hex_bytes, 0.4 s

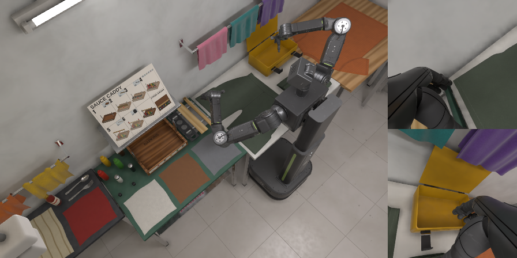R 401 1440 1375, 1 98 -17, -3 17 98, 81, tips 13 -10 103, 18 89 104, 3 90 105, -11 90 102, -24 88 86. L -64 1691 1149, 9 100 3, 65 -4 -76, 81, tips 13 10 103, 18 -89 104, 3 -90 105, -11 -90 102, -24 -88 86. Base. Camera 1821, -9 87 48, 99 10 0

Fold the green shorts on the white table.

80080080080080080000080080080080080080080080080080080080080080080085377E7FD82C730827000800800800800800800800800800800800800800800800800800800
